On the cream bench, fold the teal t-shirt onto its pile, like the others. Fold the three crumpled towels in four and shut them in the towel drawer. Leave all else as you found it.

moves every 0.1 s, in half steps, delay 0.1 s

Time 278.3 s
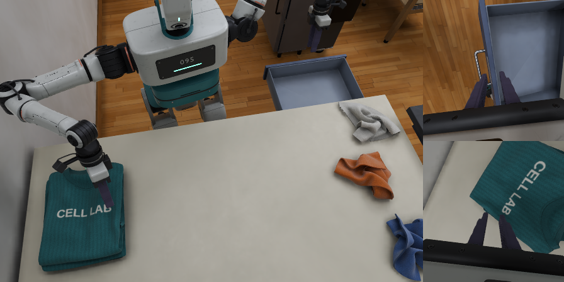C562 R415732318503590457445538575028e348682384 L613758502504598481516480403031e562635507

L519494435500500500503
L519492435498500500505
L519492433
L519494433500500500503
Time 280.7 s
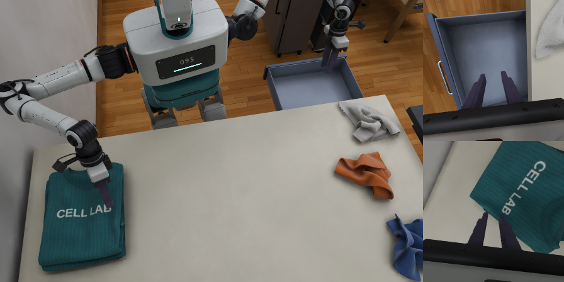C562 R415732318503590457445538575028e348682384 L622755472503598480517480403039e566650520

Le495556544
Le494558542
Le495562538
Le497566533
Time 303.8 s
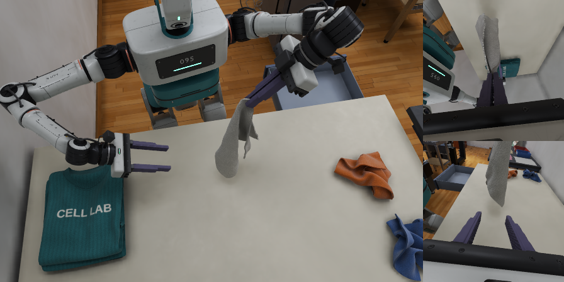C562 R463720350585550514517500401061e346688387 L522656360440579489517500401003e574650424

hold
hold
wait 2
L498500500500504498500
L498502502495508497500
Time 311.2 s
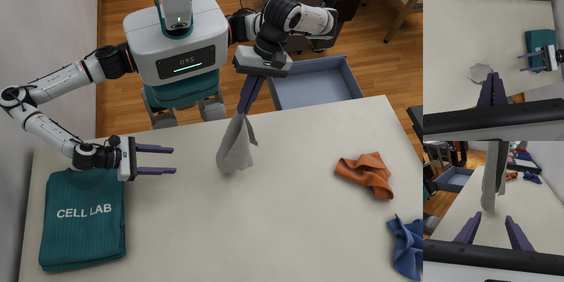C562 R469723348587546516518500402058e350687381 L519669362474592469406469488003e577653426

R536514489500500492496 L500510500
R536514489502500491495 L500510500
R536516489502498491500 L500508500
R536516489501498494500 L500508500
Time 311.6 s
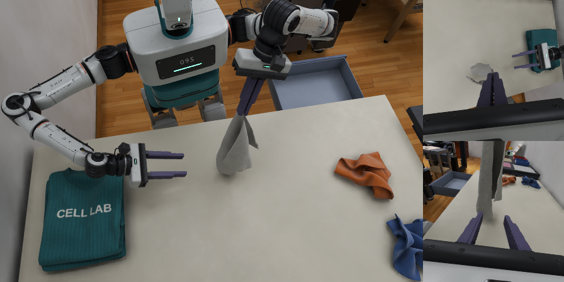C562 R477726346590541518519500402053e355688374 L519671362474592470406469488003e578654426

R536514489501500494500 L500510500
R534514489500500492497 L500510500
R527512491501500494500 L500506500
R518508496501500496500 L500504500
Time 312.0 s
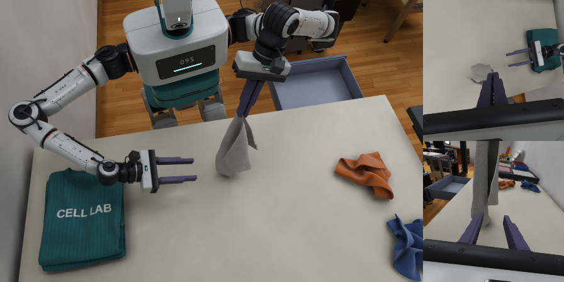C562 R486730343592535519520500402050e361691369 L519674362474592469406469488003e579655426

R510502498
hold
R500500500500500500500
hold
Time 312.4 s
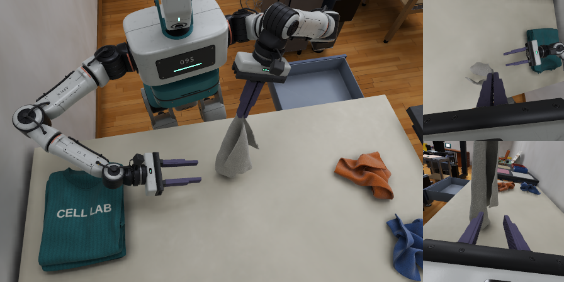C562 R487730343592534519520500402050e362691368 L519674362474592470406469488003e579656426

hold
hold
hold
hold
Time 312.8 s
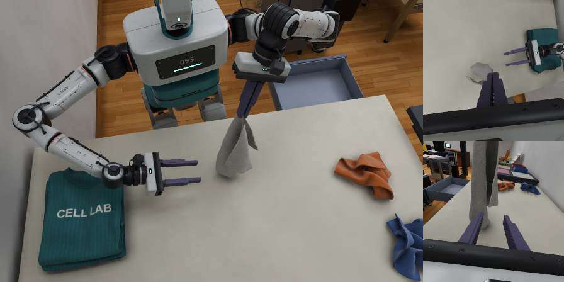C562 R487730343592534519520500402050e362691368 L519674362474592470406469488003e579656426

hold
hold
hold
hold
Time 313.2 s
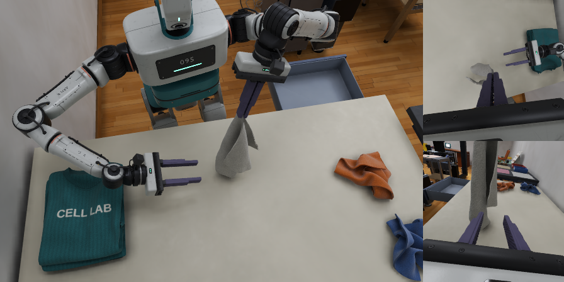C562 R487730343592534519520500402050e362691368 L519674362474592470406469488003e579656426

hold
hold
hold
hold
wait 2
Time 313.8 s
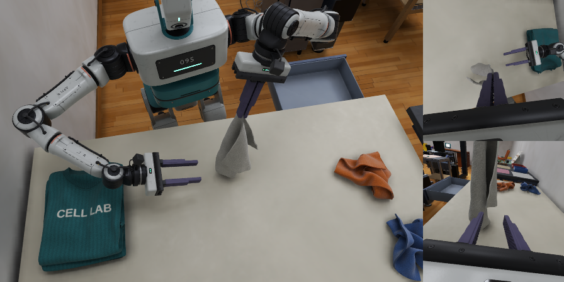C562 R487730343592534519520500402050e362691368 L519674362474592470406469488003e579656426

hold
hold
hold
hold
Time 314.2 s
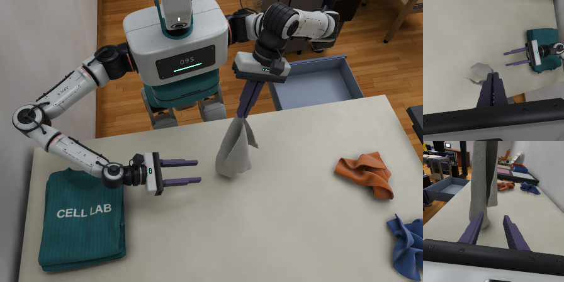C562 R487730343592534519520500402050e362691368 L519674362474592470406469488003e579656426

hold
hold
hold
hold
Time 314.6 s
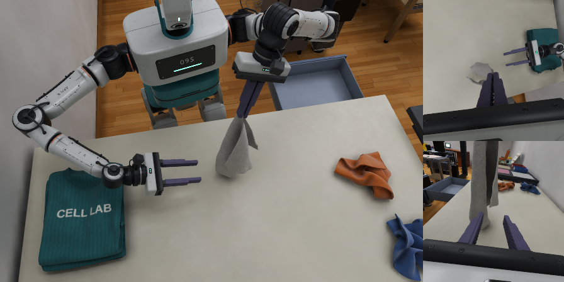C562 R487730343592534519520500402050e362691368 L519674362474592470406469488003e579656426

hold
hold
R504502507500504498497
R505504515499510496495
R508506521501516494500
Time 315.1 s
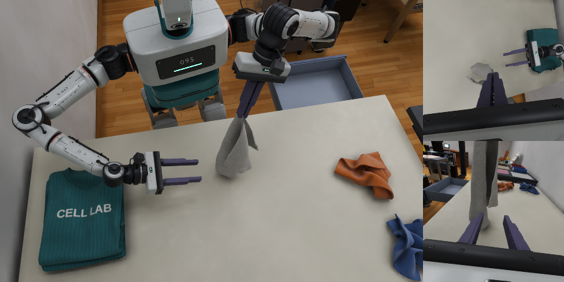C562 R487730345593533516517499401045e360692370 L519674362474592470406469488003e579656426

R513506526500520492496
R517508525500524490500
R519508523500526488495
R522506518500526488500
